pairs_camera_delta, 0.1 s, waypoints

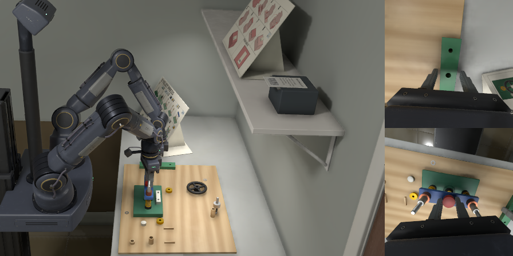R -174 217 1878, -8 88 47, -34 -46 82, 31. L -162 166 2163, -8 88 47, -6 -47 88, 55. Base. Camera 1190, 8 -88 -47

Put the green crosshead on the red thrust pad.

R: position x=+0 y=+2 z=+1 rotation rx=-0.3 ry=-0.5 rz=-0.5 grip=-1 | L: position x=+0 y=+1 z=+0 rotation rx=+0.0 ry=+0.0 rz=-0.1 grip=-38 | base forward=+1 left=+0 turn_left=+0.0
